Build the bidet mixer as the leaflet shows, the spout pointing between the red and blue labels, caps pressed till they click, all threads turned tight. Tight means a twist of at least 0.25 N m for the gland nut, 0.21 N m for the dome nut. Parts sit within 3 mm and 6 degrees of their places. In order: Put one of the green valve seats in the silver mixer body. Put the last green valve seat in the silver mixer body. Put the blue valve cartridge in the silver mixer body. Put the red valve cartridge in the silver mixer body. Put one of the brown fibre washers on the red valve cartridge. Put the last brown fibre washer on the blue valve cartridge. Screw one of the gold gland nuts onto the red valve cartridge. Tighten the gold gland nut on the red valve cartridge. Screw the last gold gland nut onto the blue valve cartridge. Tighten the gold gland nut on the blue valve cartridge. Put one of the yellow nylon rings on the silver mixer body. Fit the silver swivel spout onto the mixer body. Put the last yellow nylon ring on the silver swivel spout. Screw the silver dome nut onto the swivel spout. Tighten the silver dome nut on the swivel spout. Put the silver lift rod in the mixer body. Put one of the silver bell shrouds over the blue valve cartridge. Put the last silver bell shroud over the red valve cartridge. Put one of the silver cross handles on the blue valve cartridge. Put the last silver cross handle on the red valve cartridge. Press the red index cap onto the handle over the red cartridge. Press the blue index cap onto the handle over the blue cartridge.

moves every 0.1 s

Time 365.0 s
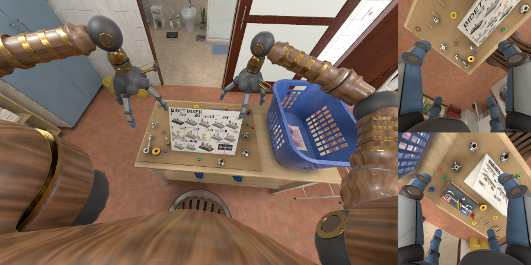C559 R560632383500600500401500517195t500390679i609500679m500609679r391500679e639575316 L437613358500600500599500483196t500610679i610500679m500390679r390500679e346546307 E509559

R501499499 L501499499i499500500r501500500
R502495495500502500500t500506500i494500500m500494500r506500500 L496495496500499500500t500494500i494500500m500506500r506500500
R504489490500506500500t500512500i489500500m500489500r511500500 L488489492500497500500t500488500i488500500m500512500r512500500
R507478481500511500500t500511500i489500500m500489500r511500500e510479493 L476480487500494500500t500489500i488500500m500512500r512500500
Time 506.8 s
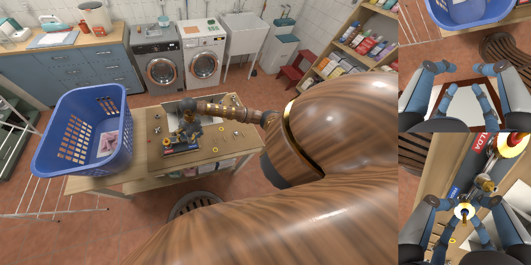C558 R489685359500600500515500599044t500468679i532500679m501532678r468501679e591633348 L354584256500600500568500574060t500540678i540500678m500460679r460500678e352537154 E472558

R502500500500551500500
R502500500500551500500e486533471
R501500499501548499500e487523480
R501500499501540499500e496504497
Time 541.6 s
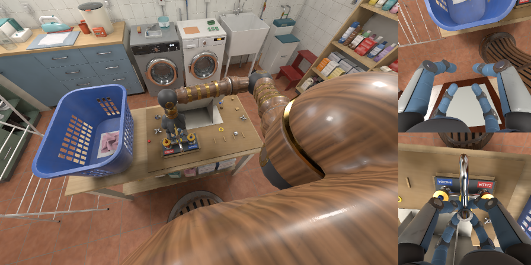C558 R469669354500600500412500547028t500476679i525500679m501525678r476500678e571597376 L355586256500600500568500574060t500540678i540500678m500460679r460500678e352538154 E472558

hold
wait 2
R502499499
R503499499e500496501
hold
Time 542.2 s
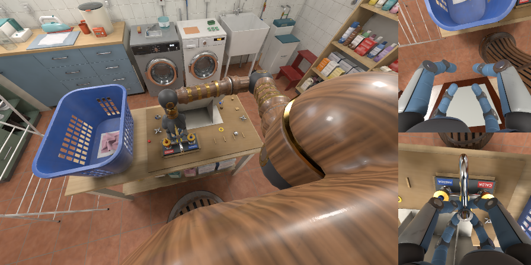C558 R470669354500600500412500547028t500476679i525500679m501525678r476500678e571597376 L355586256500600500568500574060t500540678i540500678m500460679r460500678e352538154 E472558

R502498500
R502499500499500500500
hold
hold
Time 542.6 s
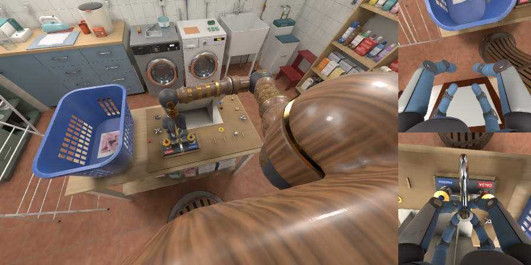C558 R470669354500600500412500547028t500476679i525500679m501525678r476500678e572596376 L355586256500600500568500574060t500540678i540500678m500460679r460500678e352538154 E472558

R501499500497502499500
R502500501494504499500
R502505501495503499500
R502510500
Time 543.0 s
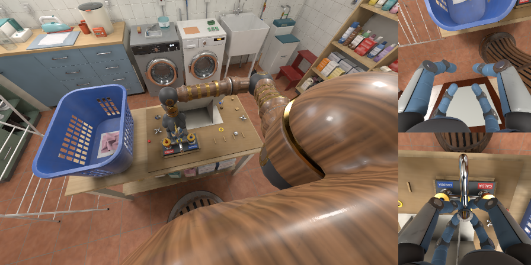C558 R470671354501600494414504550028t500476679i525500679m501525678r476500678e572598376 L355586256500600500568500574060t500540678i540500678m500460679r460500678e352538154 E472558

R501510500
R501507499
R501506499
R501508500
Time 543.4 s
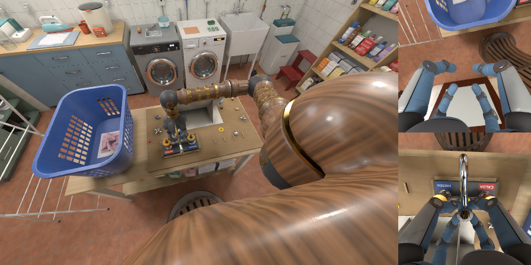C558 R470675354502600494414504550028t500476679i525500679m501525678r476500678e572600375 L355586256500600500568500574060t500540678i540500678m500460679r460500678e353538154 E472558

R502513500
R502516499
R502516499t501516491i475498486m501483491r518498490
R502513499
